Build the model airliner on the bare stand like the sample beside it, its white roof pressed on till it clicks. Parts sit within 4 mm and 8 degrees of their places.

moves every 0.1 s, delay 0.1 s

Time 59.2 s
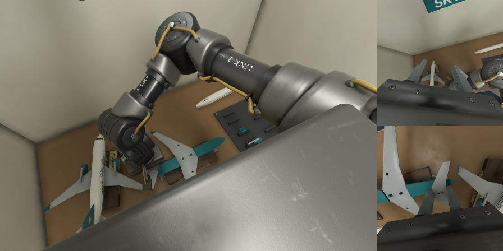C561 R465661291501600500412501453031e496565335 L447534328474587542596526506062e424466253 E474561

R500510500
hold
hold
hold
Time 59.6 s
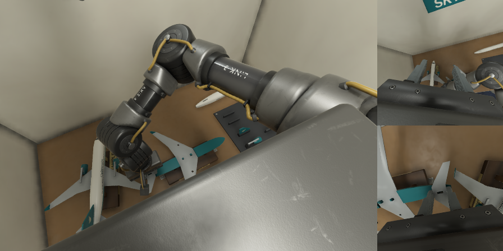C561 R464666289500600500412500453031e494569333 L447534328474587542596526506062e424466253 E474561

hold
R500501500
R501502501
R501503501
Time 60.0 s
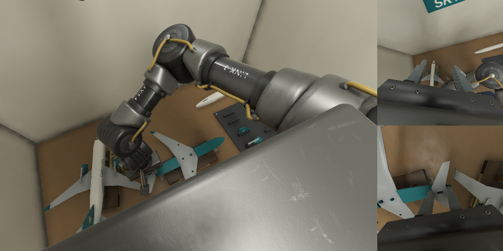C561 R464666289500600500412500453031e495569333 L447534328474587543596526506062e424466253 E474561

R500504501
R500505500
R500506499
R500506499501500500500
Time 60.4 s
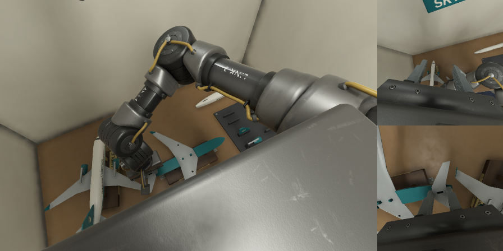C561 R464668290500600500412500453031e495570333 L447534328474587542596526506062e424466253 E474561

R500504500
R500502500
hold
hold
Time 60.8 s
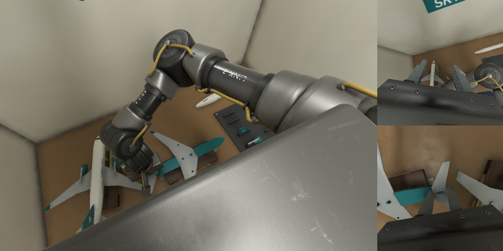C561 R464669289500600501412501453031e495572332 L447534328474587542596526506062e424466253 E474561

hold
R500500500500500500510
R500500500500500500509
hold
hold
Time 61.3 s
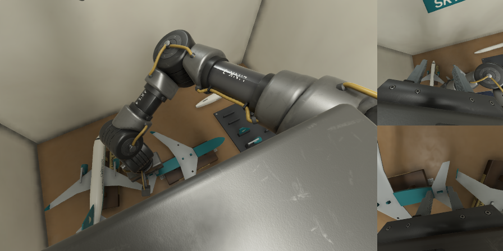C561 R464670289500600501412501453041e495572332 L447534328474587542596526506062e424466253 E474561

hold
hold
hold
hold
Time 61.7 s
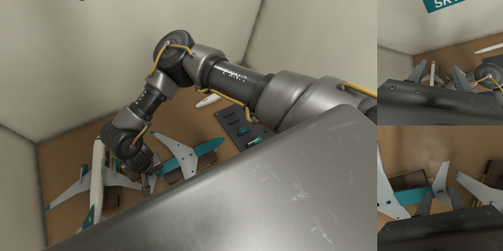C561 R464670289500600501412501453040e495572332 L447534328474587542596526506062e424466253 E474561

R500492500
R502484502500499500500
R509481513500495500500
R518483525499490499526
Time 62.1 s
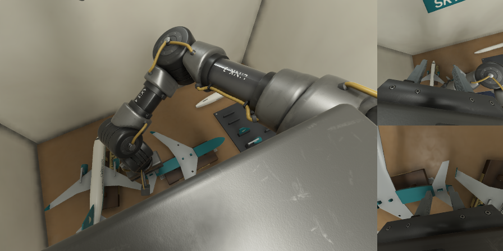C561 R464666290500600501412501453040e495569333 L447534328474587542596526506062e424466253 E474561

R527489537500486499500
R531496544501483499500
R533501547503482499500e537485526
R532502547504482499500
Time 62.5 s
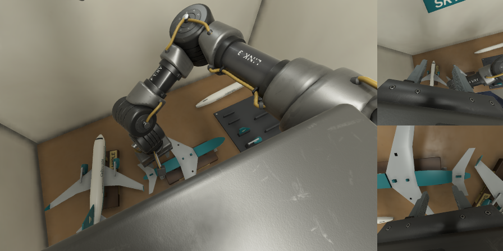C561 R474662303501600501422502437064e506563343 L447534328474587543596526506062e424466253 E474561

R532502545505482499500
R532503546506482499500
R532503547507482498500
R532504547507483497500e538498513
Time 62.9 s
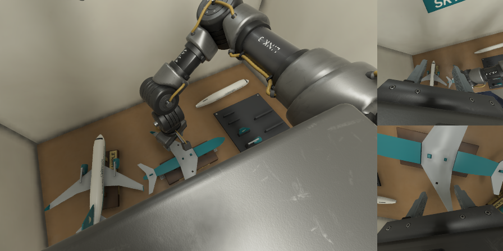C561 R487663323501600508441507420066e522558352 L447533328474587543596526506062e424466253 E474561

R533505547506483496500e541503511
R533506546504483495500e544507509
R532506546503483493500e539507506
R533507545502484492500e532502504
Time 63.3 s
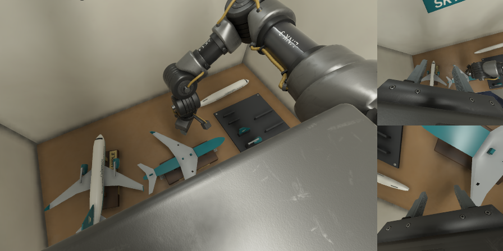C561 R500665342503599517463517409066e538558357 L447533328474587542596526506062e424466253 E474561

R533508544501484491500e529502503
R533508544499484490500e524506501
R531508541497484490500e517506500
R531508541496484490500e514508499
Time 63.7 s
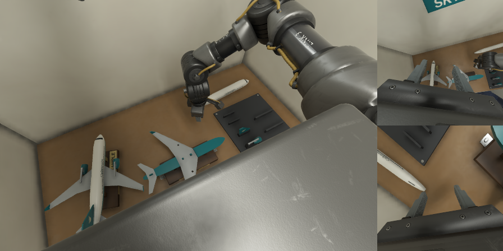C561 R514668361511598519488520403066e551560358 L447534328474587543596526506062e424466253 E474561

R531509540496484489500e507508499
R530510539496485489500e503510498
R529510539495484490500e500512498
R530510540495484490500e498514497
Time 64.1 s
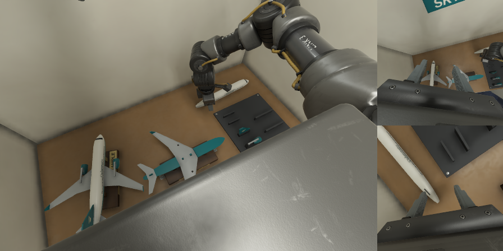C561 R526672378522596517512514402066e554564358 L447534328474587542596526506062e423466253 E474561

R530512541496484490500e494517496
R530512542497484491500e492520495
R531513541497483492500e492520494
R528512539498484494500
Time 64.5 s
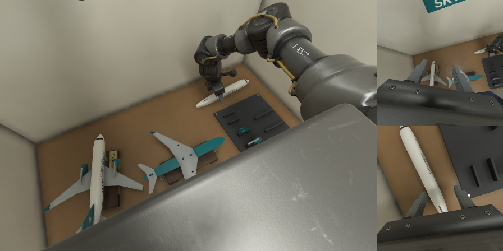C561 R539677395532593516535504406066e552571356 L447534328474587542596526506062e424466253 E474561

R521510531500487495500
R514506521501491497500
R506503510
hold
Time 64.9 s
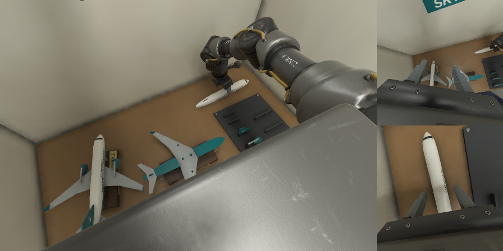C561 R549681408535591520552499414066e548577354 L447533328474587542596526506062e424466253 E474561

hold
hold
R500505501
R500511501
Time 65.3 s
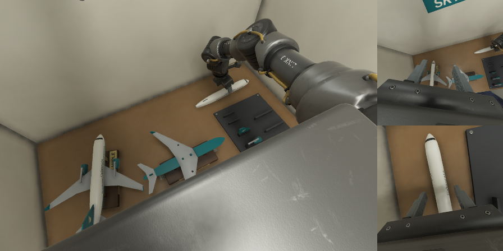C561 R549681409535591521553500415066e548578354 L447533328474587542596526506062e424466253 E474561

R500518500500499499500
R500521500
R500518500500500500500
R500512500
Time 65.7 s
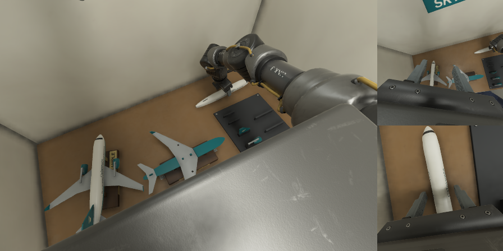C561 R549689409535591521553499415066e543585350 L447533328474587542596526506062e424466253 E474561

R500506500
hold
hold
R500499500500500500460
R500499500500500500460
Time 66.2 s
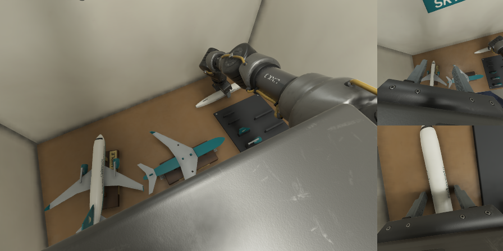C561 R549691409535591521553500415066e539590347 L447533328474587542596526506062e424466253 E474561

R500500500500500500460
R500500500500500500460
R500500500500500500460
hold
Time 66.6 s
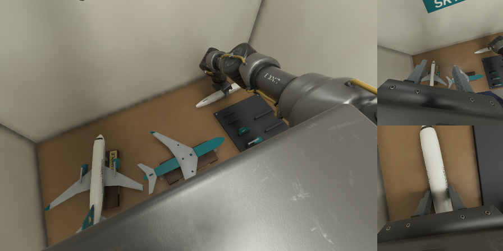C561 R549691409535591521553499415041e539590347 L447534328474587542596526506062e424466253 E474561

hold
hold
R500492500
R499484497
R494476488
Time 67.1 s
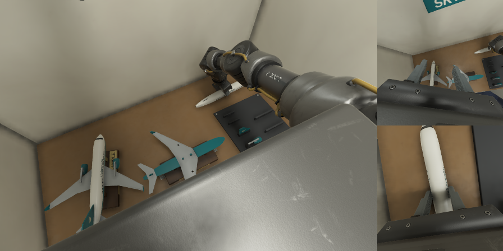C561 R549690409535591521553499415041e540589348 L447534328474587542596526506062e424466253 E474561

R487473475
R481471463500501500500
R478474455
R476476452
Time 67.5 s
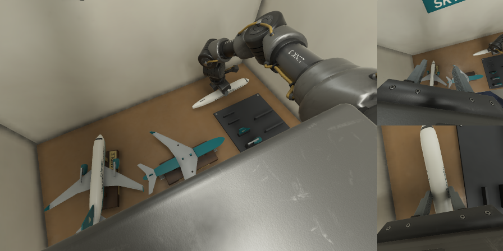C561 R543679398535591522552500415041e552574355 L447533328474587542596526506062e423466253 E474561

R476478452499501500500
R476480451
R475482451e486489502
R475483450499501499500e473483502
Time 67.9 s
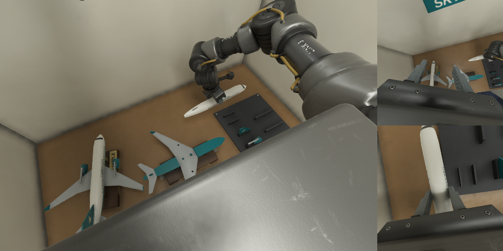C561 R534670378535591521552500414041e555567357 L447534328474587542596526506062e424466253 E474561

R475484449499502499500e465479501
R475486448e459482498
R474488447e455484495
R475490448499502499500e451488491
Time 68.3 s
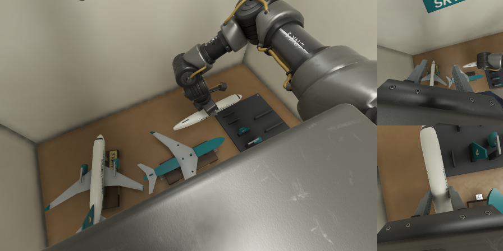C561 R525664360535591521551500414041e542560357 L447534328474587542596526506062e424466253 E474561

R474492448e450490488
R474494447e448492484
R474495447500501500500e450497481
R475497448e448497476
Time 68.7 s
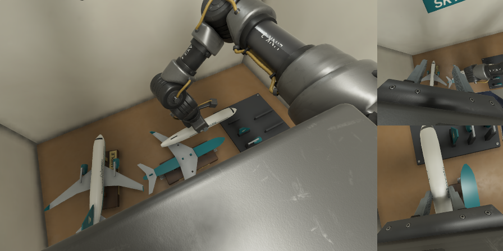C561 R513660336536591520549500413041e522555352 L447533328474587542596526506062e424466253 E474561

R475499447500501500500e448499472
R475500449500501500500e454506471
R476502452499501500500e462511472
R483507466499501500500e475514479
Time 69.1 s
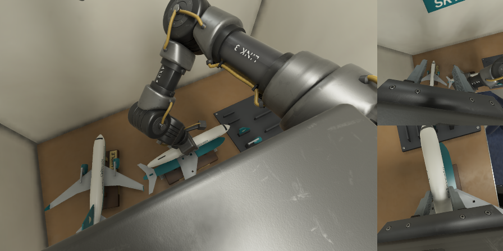C561 R503660315536591520548500412041e502556342 L447534328474587542596526506062e424466253 E474561

R491511482
R497509494
hold
hold
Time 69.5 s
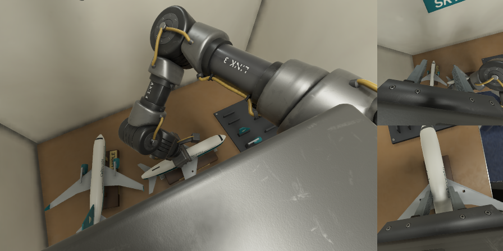C561 R499663308536591519547499412041e495561335 L447533328474587542596526506062e424466253 E474561

hold
hold
R500500500
R501502500
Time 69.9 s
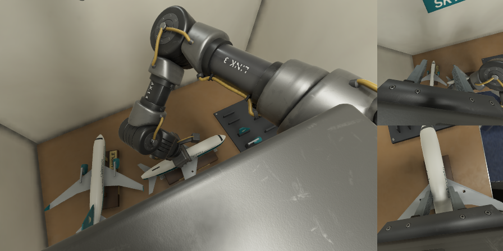C561 R499663308536591519547499412041e495561335 L447533328474587542596526506062e424466253 E474561

R501503500
R500504500
R500504500
R500505500501500499500
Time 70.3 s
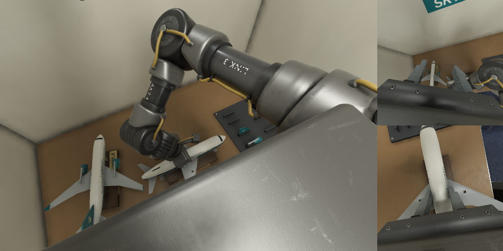C561 R499665308536591519547499412041e495562335 L447534328474587542596526506062e424466253 E474561

R500506500
R500506500
R500505500
R500504500
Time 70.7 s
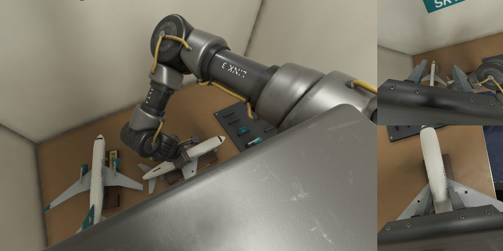C561 R499667308537591519547500412041e494564334 L447533328474587542596526506062e424466253 E474561

hold
hold
R500500500500500500500
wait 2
R501502500
R501503500
R501506500
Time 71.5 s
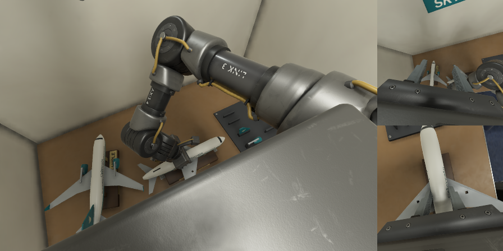C561 R499668308537591519547500412041e495565334 L447533328474587542596526506062e424466253 E474561

R502508500
R502510501
R503513501
R503514501
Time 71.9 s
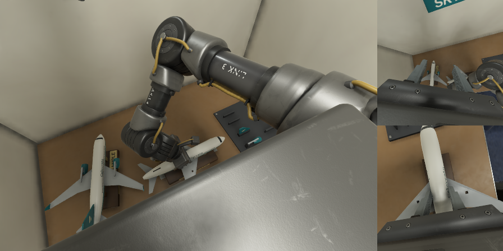C561 R499668309537591519547500412041e495565335 L447534328474587543596526506062e424466254 E474561

R503515501
hold
hold
R502512501
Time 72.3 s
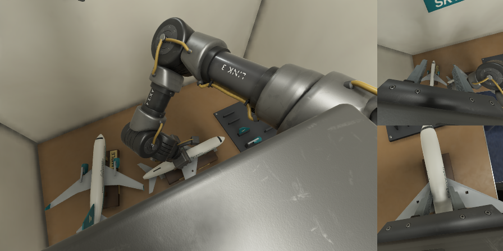C561 R499669309537591520547500412041e494566335 L447534328474586543596526506062e424466255 E474561

R502508501
R501504500
R500499500
R500497500
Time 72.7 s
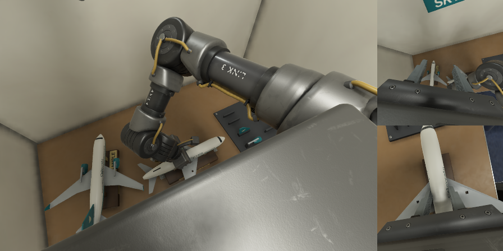C561 R499668309537591520547500412041e494565334 L447533328474587543596526506062e424466254 E474561

R500495500
hold
hold
R500499499
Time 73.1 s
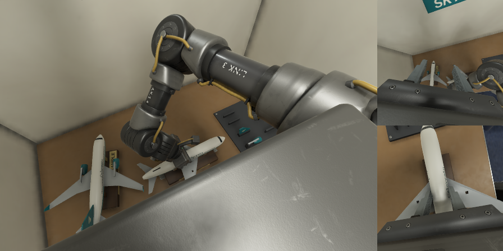C561 R499667308537591519547499412041e495564335 L447533328474587542596526506062e424466253 E474561

hold
hold
hold
R500500500
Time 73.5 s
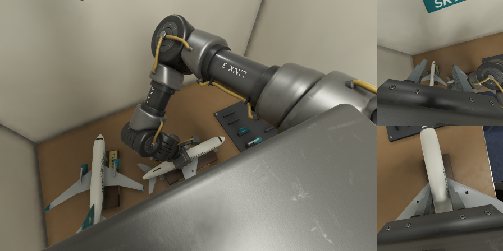C561 R499667308537591519547500412041e495564334 L447533328474587542596526506062e424466253 E474561

R500502500
R500503499
R500502499
hold
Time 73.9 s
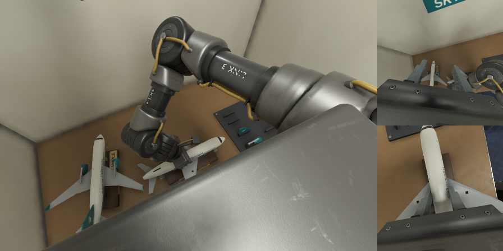C561 R499668308537591519547500412041e495565334 L447533328474587542596526506062e424466253 E474561

hold
R500500500499500501513
hold
hold
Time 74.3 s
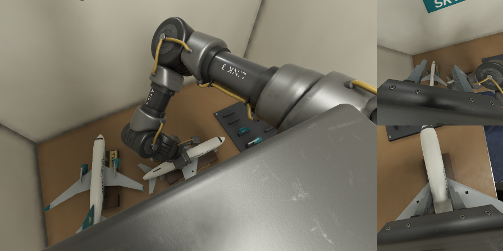C561 R499668308537591519547500412042e495565334 L447533328474587542596526506062e424466253 E474561

hold
hold
hold
R500492499
R501482500
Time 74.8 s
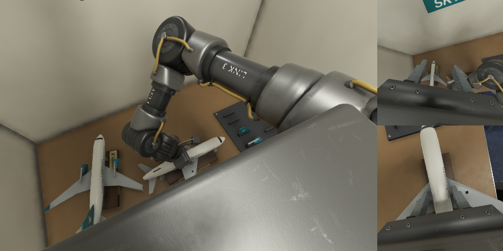C561 R499668308536591519547499412054e495565335 L447533328474587542596526506062e424466253 E474561

R506473503499500502500
R515471508498501504472
R529479516495501509500
R541492523493500513500
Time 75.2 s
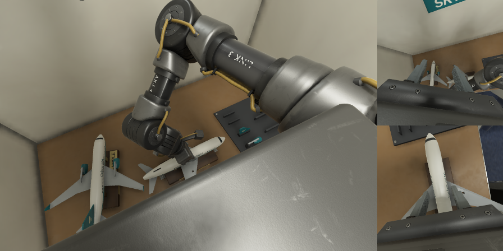C561 R501660309534592518547500412054e499557340 L447533328474587543596526506062e424466253 E474561

R548500526492500515500
R549503526492500516500e611494537
R548504525492500516500
R546505524492500515500
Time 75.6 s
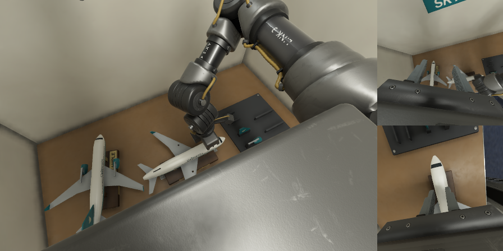C561 R520657319514599507547500412026e535553356 L447534328474587542596526506062e424466253 E474561

R546507524492500515500
R546508525492500516500
R547510526492500516500e619512450
R547512526492500516500e594512446
